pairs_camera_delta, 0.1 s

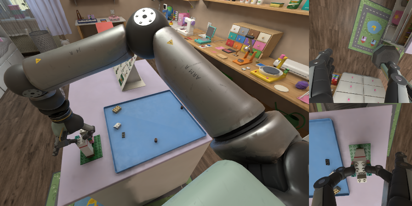R -298 151 512, -1 73 69, -92 26 -29, 19, tips 0 -20 128, 23 87 141, 0 17 130, -23 87 141. L -666 288 193, 0 73 69, 85 -36 38, 126, tips 0 76 145, 23 -74 147, 0 -74 147, -23 -74 147. Base. Head -32 43. Camera 595, 0 -72 -69

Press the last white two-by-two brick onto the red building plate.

R: position x=+2 y=-12 z=-4 grip=+4 thumb thumb_x=+0 thumb_y=-2 thumb_z=+0 index index_x=+0 index_y=+5 index_z=-3 middle middle_x=+0 middle_y=+3 middle_z=+0 ring ring_x=+0 ring_y=+5 ring_z=-4 | L: position x=+0 y=+0 z=+0 rotation rx=+0.0 ry=-0.1 rz=+0.1 | base forward=+0 left=+0 turn_left=+0.0
